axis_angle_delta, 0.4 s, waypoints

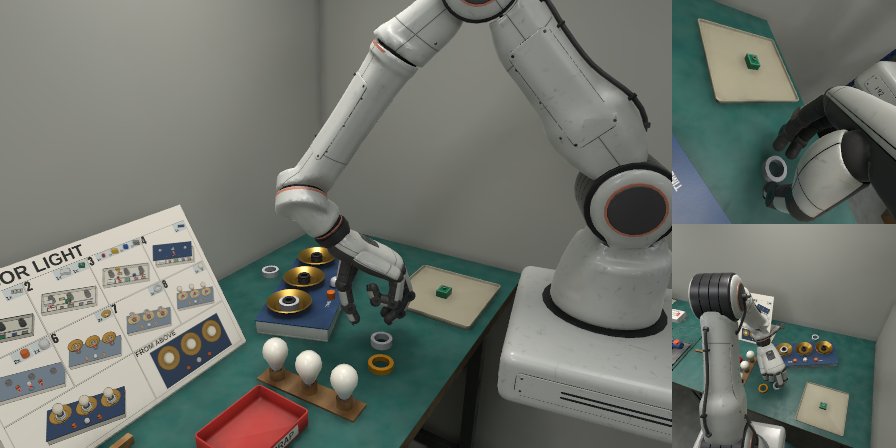R 445 -20 63, 1 2 -100, -81 -58 -2, 44, tips 21 34 176, 33 100 178, 9 100 178, -14 57 93, -30 55 84. Base. Camera 151 775 594, 39 -84 -37, -91 -41 -1

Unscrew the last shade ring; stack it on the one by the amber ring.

position: 7.5 0.4 2.2; rotation: -0.02 0.02 -1.00 30.3; gripper: 4.6; thumb: 0.0 -0.2 0.0; index: 0.0 0.1 0.0; middle: 0.0 0.1 0.0; ring: 0.0 0.0 0.1; little: 0.0 0.0 0.1
base: 0.0 0.0 0.0
